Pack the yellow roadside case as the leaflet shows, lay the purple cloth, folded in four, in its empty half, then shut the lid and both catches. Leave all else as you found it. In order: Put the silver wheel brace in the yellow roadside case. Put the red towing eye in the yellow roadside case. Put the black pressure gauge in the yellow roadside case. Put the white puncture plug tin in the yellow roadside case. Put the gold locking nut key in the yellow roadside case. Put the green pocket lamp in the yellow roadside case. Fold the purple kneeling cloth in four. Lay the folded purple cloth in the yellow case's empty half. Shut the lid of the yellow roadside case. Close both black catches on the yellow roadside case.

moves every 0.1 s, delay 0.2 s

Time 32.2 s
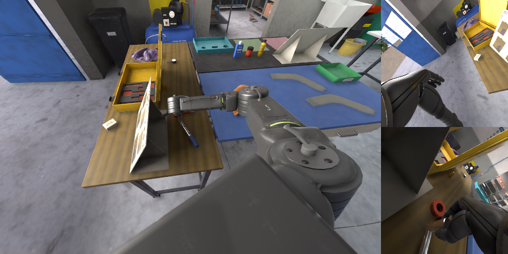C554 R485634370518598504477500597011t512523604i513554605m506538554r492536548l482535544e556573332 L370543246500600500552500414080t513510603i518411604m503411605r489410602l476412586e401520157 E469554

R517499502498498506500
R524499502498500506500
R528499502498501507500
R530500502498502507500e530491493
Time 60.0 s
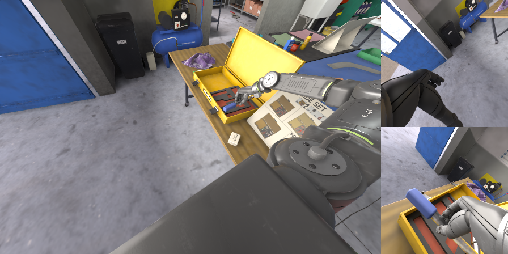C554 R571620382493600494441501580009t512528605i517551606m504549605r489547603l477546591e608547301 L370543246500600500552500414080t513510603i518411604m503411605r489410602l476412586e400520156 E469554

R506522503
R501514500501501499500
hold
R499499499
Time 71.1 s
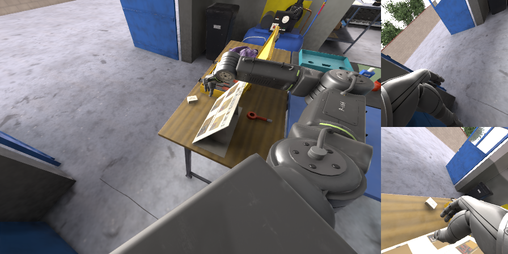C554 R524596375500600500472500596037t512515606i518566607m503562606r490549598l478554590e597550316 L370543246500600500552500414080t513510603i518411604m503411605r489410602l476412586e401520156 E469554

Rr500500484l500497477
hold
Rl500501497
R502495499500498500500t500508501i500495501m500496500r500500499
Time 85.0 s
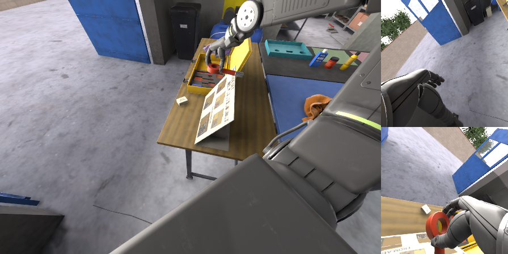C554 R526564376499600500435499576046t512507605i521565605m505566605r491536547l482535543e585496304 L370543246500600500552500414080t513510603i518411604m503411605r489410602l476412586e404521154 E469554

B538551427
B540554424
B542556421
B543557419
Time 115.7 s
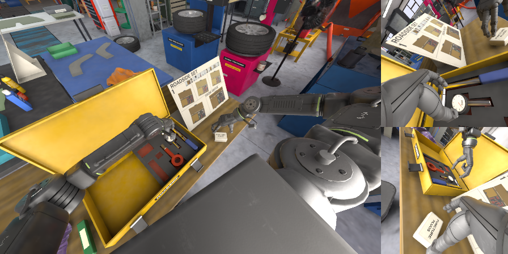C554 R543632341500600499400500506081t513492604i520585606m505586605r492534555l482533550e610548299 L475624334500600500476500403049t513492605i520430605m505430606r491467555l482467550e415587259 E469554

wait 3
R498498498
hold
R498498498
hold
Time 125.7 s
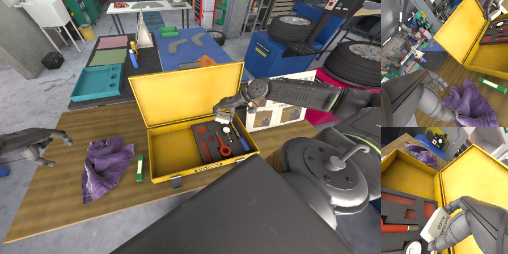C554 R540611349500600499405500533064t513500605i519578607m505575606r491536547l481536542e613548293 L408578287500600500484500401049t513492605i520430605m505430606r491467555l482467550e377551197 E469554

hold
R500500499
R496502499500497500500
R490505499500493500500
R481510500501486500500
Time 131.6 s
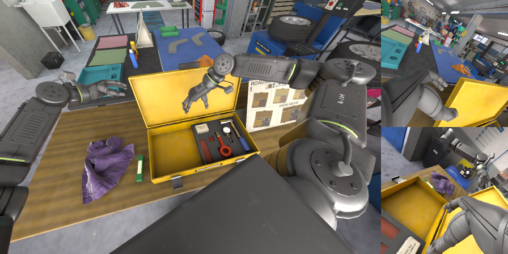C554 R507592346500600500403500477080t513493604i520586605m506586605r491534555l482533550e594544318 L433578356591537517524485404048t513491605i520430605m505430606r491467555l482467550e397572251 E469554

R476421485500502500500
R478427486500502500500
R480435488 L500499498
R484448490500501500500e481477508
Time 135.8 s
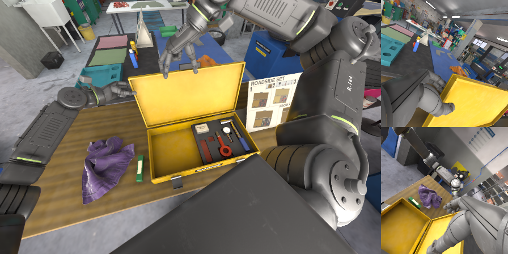C554 R494549338500600500402500480080t513493604i520586605m506586605r491534555l482533550e583528324 L442580357592534520526488404027t512480605i520440606m506440605r492466555l482467550e399576251 E469554

L517504435522501506500e482521441
L518510434523501506500i500503499m499502499e487521440
L518517435524501506500m499502499
L518523436524501505500
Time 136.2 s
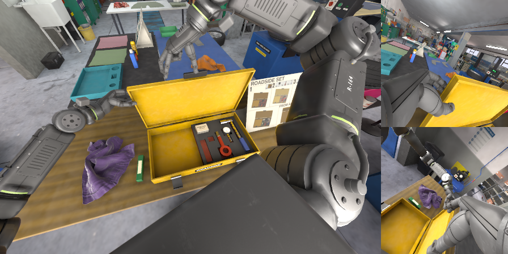C554 R494548339500600500402500480080t513493604i520586605m506586605r491534555l482533550e583528324 L446579341589535528526511404026t512480605i520441605m506441606r492466555l482467550e392582235 E469554

L518529439524502505500i500499501
L518534443524502506500
L516537448523501506500i500499500m500499500
L513540453523500506500
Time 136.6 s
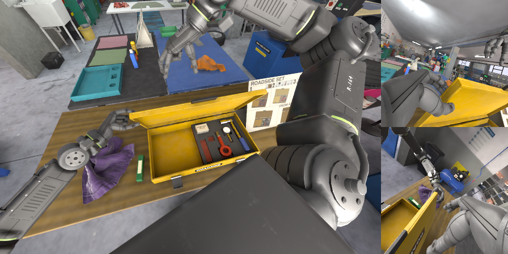C554 R494548339500600500402500480080t513493604i520586605m506586605r491534555l482533550e583528324 L452586321587532536524537410025t512480605i520443605m505442605r492466555l482467550e391590215 E469554

L509538461520499504500
L506533470516499503500
L503523480511499502500t502499499
hold
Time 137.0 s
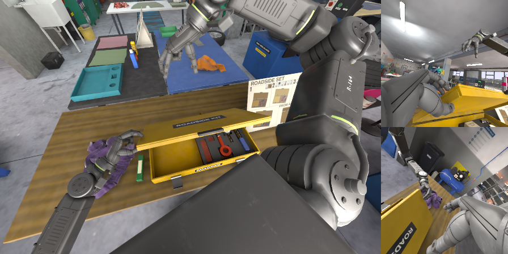C554 R493548339500600500402500480080t513493604i520586605m506586605r491534555l482533550e583528325 L456598306586528543520559422026t511481605i520442605m505441605r492466555l482467550e413611197 E469554

Lt503498499
hold
Lt503497500
hold
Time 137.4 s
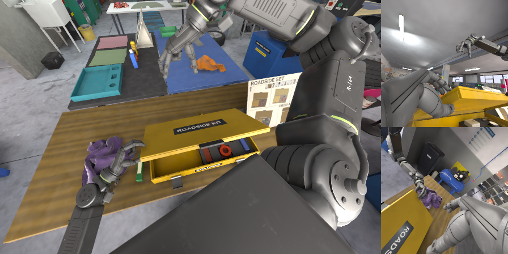C554 R493548339500600500402500480080t513493604i520586605m506586605r491534555l482533550e582528325 L457604301585526547519567428027t512482604i520442605m505441605r492466555l482467550e424616192 E469554

R500500499t500504500i500497500m500497500 Lt502497500
R502506502t500510500i500492500m500491500
R504514506t500513500i500489500m500487500
R508527512t500512500i500489500m500488500 Lt503496499
R511539518500499500500t500506500i500489500m500488500
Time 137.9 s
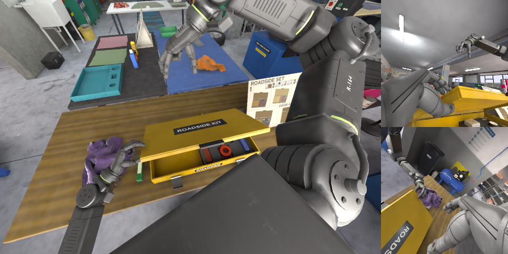C554 R494549339500600500402500480072t513498604i520581606m506582605r491534555l482533550e583528325 L457604301585525547519567428027t512481604i520442605m505441605r492466555l482467550e424616192 E469554

R515553524t500507500i500496500m500495500
R518563529500499500500i500496500m500495500 Lt502496500
R520569531500498500500i500499500m500499500
R521571532t500507499i499496499m500496499r500500499l500500499e505520499
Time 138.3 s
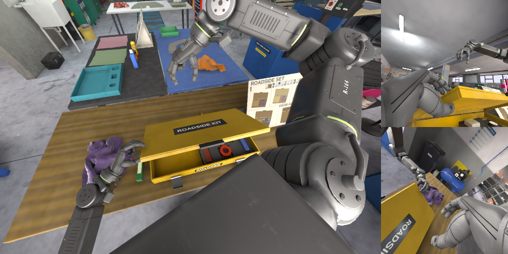C554 R497560345500600500402500480047t513509604i520569606m505568605r491534555l482533550e585533324 L457604301585525547519567428026t512481604i520442605m505441605r492466555l482467550e424616192 E469554

R521572533501498500500t500501500i500499500m500499500r500500501l501500500e501517501
R521571533t500506500i500496500m500496500r500499500 Lt503495499
R521572533501498500500t500498500i500499500m500501500r500500501l500500501
R521572533t500498500m500501500
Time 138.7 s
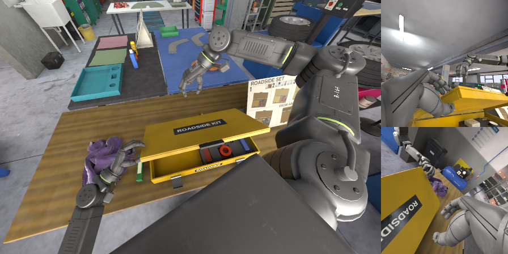C554 R503583356500600499403499478038t513515604i520566605m505565605r491534555l482533549e587541324 L457604301585526547519567428026t512481605i520442605m505441605r492466555l482467550e424616191 E469554

R521572533i500501500
R521570533501499500500
R519565530e477523512
R516557526501498500500
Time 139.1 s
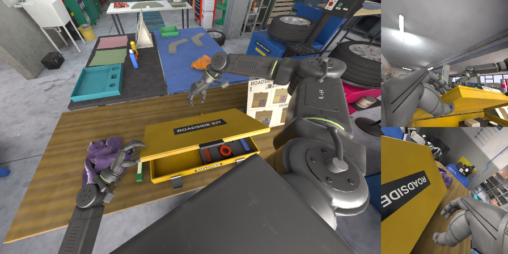C554 R510607367500600499403499476038t513514604i520565605m505565605r491534556l482533550e584547326 L457604301585526547519567428026t513480604i520442605m505441605r492466555l482467550e424616191 E469554

R512543520
R508530514
R504517507 L500499498
hold
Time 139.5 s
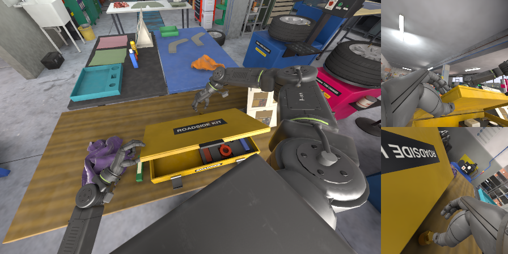C554 R516626376499600499403499474039t513514604i520565605m505565605r491534556l482533550e577555329 L457604301585526547519567428026t513480604i520442605m505441605r492466555l482467550e424615191 E469554

hold
R500499499
hold
hold
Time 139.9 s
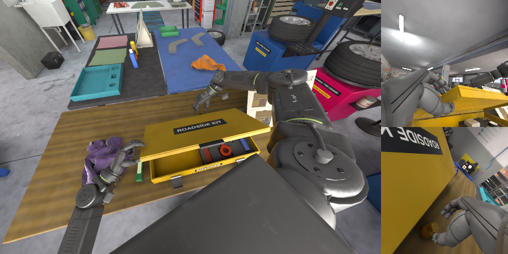C554 R517631378499600499403499474039t513514604i520565605m505565605r491534556l482533550e575557330 L457604301585525547519567428025t513479604i520442605m505441605r492466555l482467550e424615191 E469554

Lt502497499
Lt501497499
Lt501497500
hold
hold
Lt502497500
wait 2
R500504498
R501510497
R501518497
R501522497 Lt502497499
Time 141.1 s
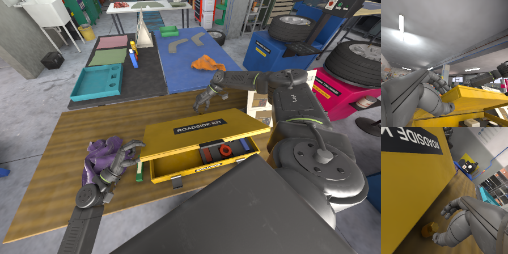C554 R517631378500600500403499474039t513514604i520565605m505565605r491534556l482533550e575557330 L457604301585525546519567428025t512480605i520442605m505441605r492466555l482467550e424615191 E469554

R501523498
R500519498
R500512498
R500506498
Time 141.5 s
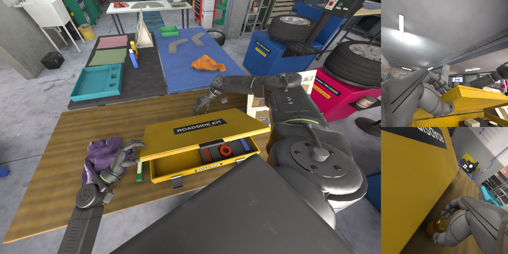C554 R518638378500600499403499474039t513514604i520565605m505565605r491534556l482533550e573561330 L457604301585526546519567428025t513480604i520442605m505441605r492466555l482467550e424615191 E469554

hold
Rt500503500i500497500m500498500
Rt500505500i500495500m500496500 Lt502498499
Ri500495500
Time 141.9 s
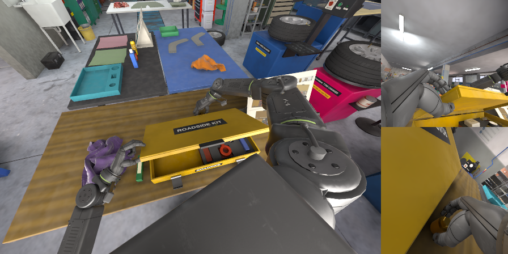C554 R518641378499600499403499474039t513514604i520565605m505565605r491534556l482533550e572563330 L457604301585525546519567428025t513480604i520442605m505441605r492466555l482467550e424615191 E469554

Rt500504500i500495500m500496500 Lt502498500
Rt500504500i500495500m500496500
Ri500495500m500496500
Rt500504500i500495500m500496500
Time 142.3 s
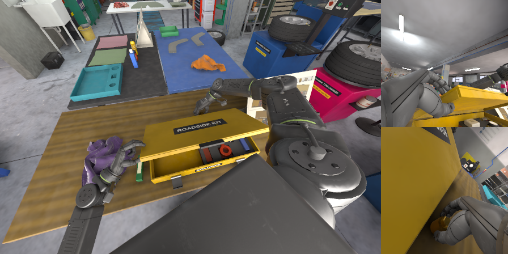C554 R518641378500600500403499474029t513518604i520559605m505561605r491534556l482533550e572563330 L457604301585525546519567428026t513480604i520442605m505441605r492466555l482467550e424615191 E469554

Rt500499500i500500499m500496501
Ri500501500m500496501
Rt500502500i500498500m499500500
Rt501510498i499495499m500499498r500500499l501500499
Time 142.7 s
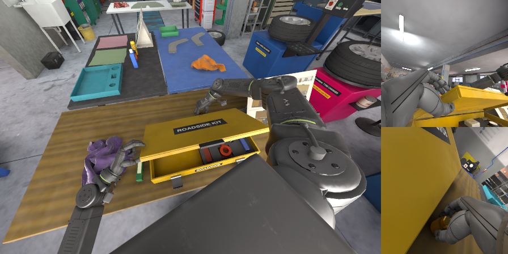C554 R518641378500600500403499474025t512519605i520556606m505556605r491534556l482533550e572563330 L457604301585525546519567428026t513480604i520442605m505441605r492466555l482467550e424615191 E469554

Rt501514497i499493498m500497498r500500497l501500498
Rt501511498m500497499
Rt501511498m500496499l501500498
Rr500500498l501500498
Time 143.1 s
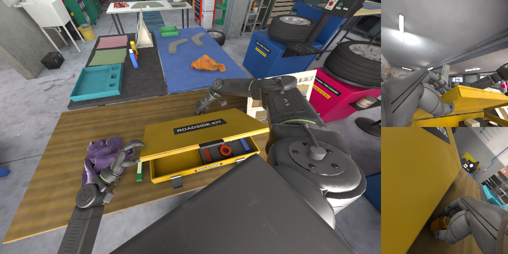C554 R518641378500600500403499474023t513520604i520556605m505556605r491534555l482533549e572563330 L457604301585525546519567428026t513480604i520442605m505441605r492466555l482467550e424615191 E469554

Rt500510498r500500498
Rr500500498l500500498
hold
Rr500500498l500500498
R500494499
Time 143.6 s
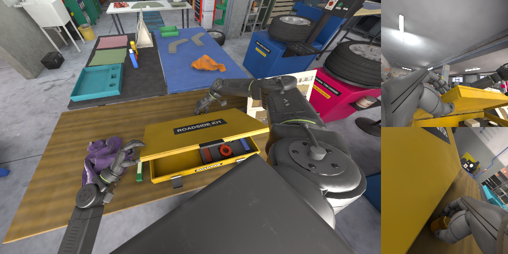C554 R518641378500600500403499474022t512521604i520556605m505556605r492534551l483533546e572563330 L457604301585525546519567428026t513480604i520442605m505441605r492466555l482467550e424615191 E469554

R500486499
R499473498r500501498l500501499
R499459497e513477498
R498444493t501511497i499493498m500495498l500501499
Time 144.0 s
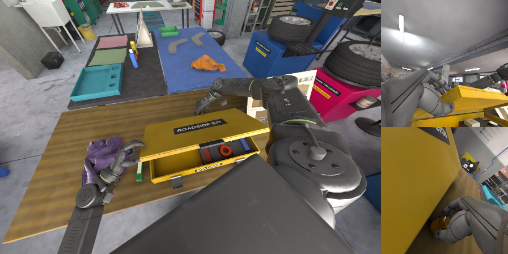C554 R518640378500600500403500474022t512521604i520556605m505556605r492534550l482533544e573562330 L457604301585525546519567428026t513480604i520442605m505441605r492466555l482467550e424615191 E469554

R497431489t501513497r500501499l500501499
R495422484t502514496i499492498m500494498
R494417480500501500500t502515496 Lt501498500
R493415476r500501499e522471487 Le499499501
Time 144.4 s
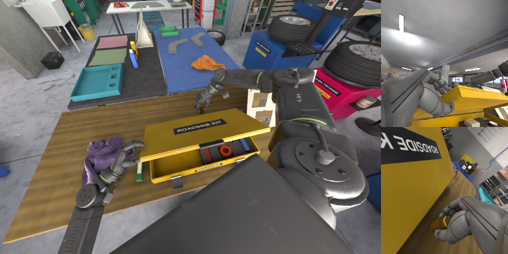C554 R517625376500600500403500474022t512521604i520555605m505556605r492535548l482534543e578554329 L457604301585525546519567428026t513480604i520442605m505441605r492466555l482467550e424616191 E469554

R492415472t501514496i499491498
R490417466500501500500
R488420461
R487422457499502499500
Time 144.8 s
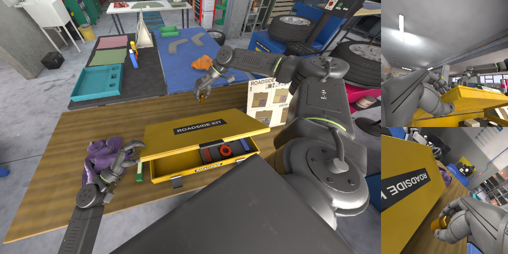C554 R515598370500600501403500475022t513521604i520555605m505556605r492536547l482535543e587545324 L457604301585525546519567428026t512480605i520442605m505441605r492466555l482467550e424616191 E469554

R486423454
R485424452499502500500e503480495
R485425451
R485425450500502500500
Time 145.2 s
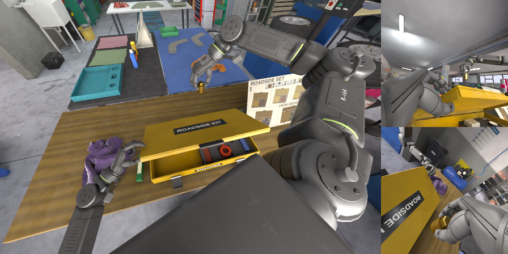C554 R511573358500600501403500477022t512521604i521555606m506556605r492536547l482535543e591539321 L457604301585525546519567428026t512480605i520442605m505441605r492466555l482467550e424616191 E469554

R484426450 Lt502497499
R484444450499502500500e492477501
R484476450e498486498
R487504456499501500500
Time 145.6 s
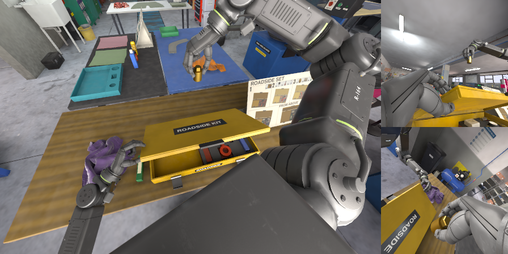C554 R506549342500600501402500479022t512521604i521555606m506556605r492536547l482535543e590532320 L457604301585525546519567428026t513480605i520442605m505441605r492466555l482467550e424616192 E469554

R490519467
R494518479
R496511488
R498505494 Lt501498500
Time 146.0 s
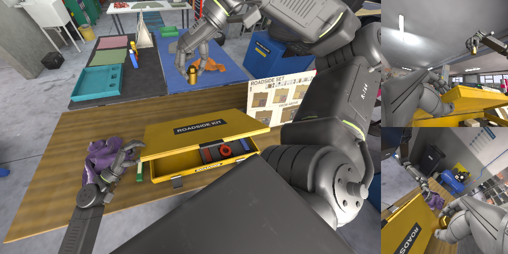C554 R502545329500600501402500480022t512521604i521555606m506556605r492536547l482535543e590529320 L457604301585525546519567428025t513480604i520442605m505441605r492466555l482467550e424616192 E469554

hold
hold
hold
Rt503514496i498491497m499493497 L498492503498500499500
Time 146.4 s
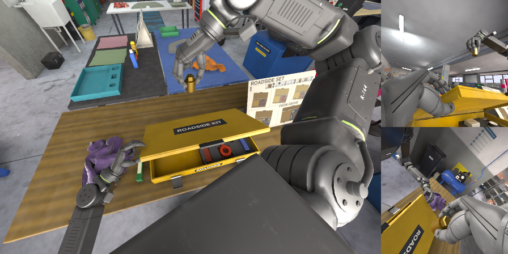C554 R501548326500600500402500480022t512521604i521555606m506556605r492536547l482535543e591530319 L457604301585525546519567428026t513480604i520442605m505441605r492466555l482467550e424616192 E469554

L496484510494500498500
L494471522487501497500
R500499499 L491461533482501496500
L488457543478500495500t502495499
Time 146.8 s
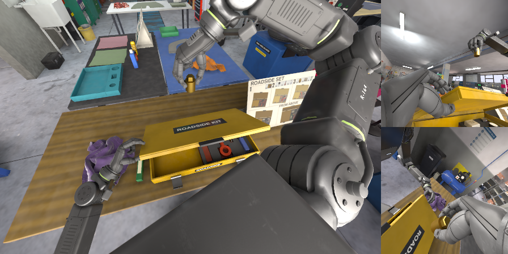C554 R501548326500600500402500480021t514521604i520555605m505555604r492536547l482535543e591530320 L456601303585526545520564426027t512482605i520442605m505441605r492466555l482467550e421615193 E469554

L484456550476499494500e423426564
Rt500515496m500495498 L481460556475498493500t500494499e447433565
L480464561475498493500
L480471565474498493500
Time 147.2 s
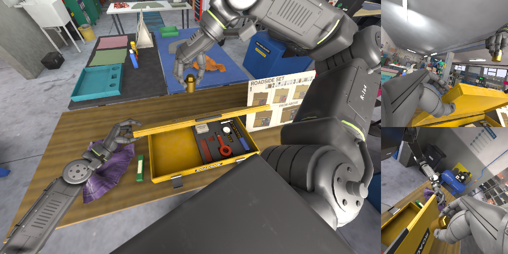C554 R501548326500600500402500480021t514521604i520555605m505555604r492536547l482535543e591530320 L454589317588531537522543412027t515481604i520442605m505441605r492466555l482467550e397598209 E469554

L480478567474498493500t497494499
L480486566475499494500t496495499
L481493562477499494500
L485498553480499495500t496496500
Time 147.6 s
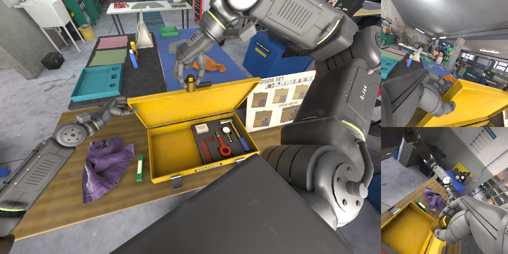C554 R501548326500600500402500480021t513521604i520555605m505555604r492536547l482535543e591530319 L447580338590534528525514404025t516479604i520442605m505441605r492466555l482467550e391585230 E469554

L488501543484499496500t496497500
L491503533487500497500t496499500
L493504525490500498500
L495503516t499501500
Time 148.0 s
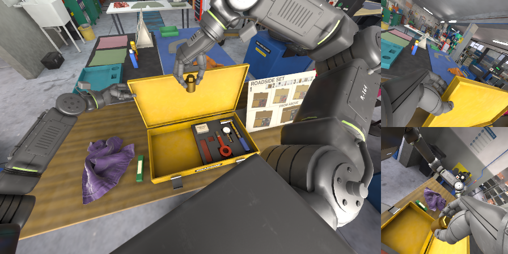C554 R501548326500600500402500480021t513521604i520555605m505555604r492536547l482535543e591530319 L443580355592534521525491404022t512476604i520442605m505441605r492466555l482467550e397578248 E469554

L497501507497499499500t501503500
Lt502503500
Lt502503500
L500499498
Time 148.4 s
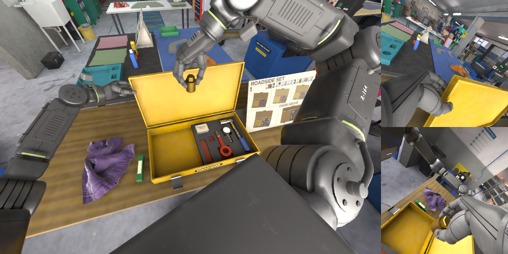C554 R501548326500600500402500480021t513521604i520555605m505555604r492536547l482535543e591530319 L441581361592534518525483405024t511478604i520442605m505441605r492466555l482467550e402575255 E469554

hold
R501503499t500514496m501495498 L498498498t501506500i500494500m500494500
R503509500 L494497497
R508521501 L486494496t500505500
R513535503 L477491494
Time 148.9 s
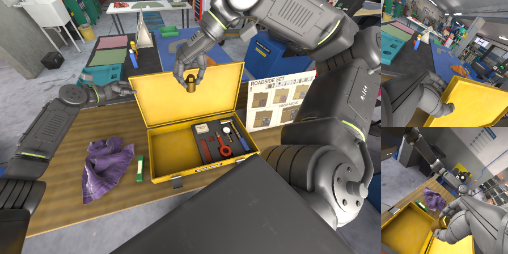C554 R501549326500600500402500480021t513521604i520555605m505555604r492536547l482535543e591531319 L441581361592534519525483405028t512481604i520440605m505440605r492466555l482467550e402575256 E469554

R519550505500499500500 L472489493
R523562506 L473489492e492492496
R526570507500498500500 L479491494e494492498
R528574508
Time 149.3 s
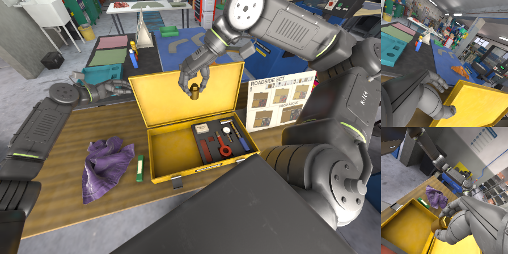C554 R505559327500600500402500480022t512521604i520555605m506555605r492536547l482535543e596536316 L435579360592534519525483405038t513486604i520436605m505435605r492466555l482467550e400573255 E469554

R529575508 L494497497
R529575508501499500500
R529575508501498500500
R529576508 L500499498
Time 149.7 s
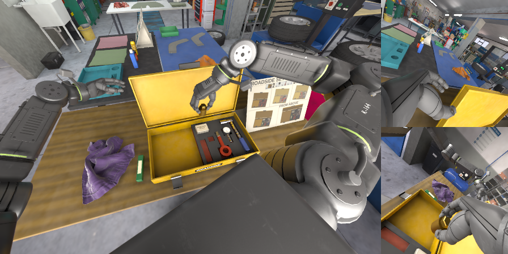C554 R513582330500600499402499478022t512521604i520555605m506555605r492536547l482535543e603544309 L430576359592534519525483405038t513486604i520436605m505435605r492466555l482467550e398571254 E469554

R528573508t502515496
R526567507501499499500
R521557505501499499500
R514546503
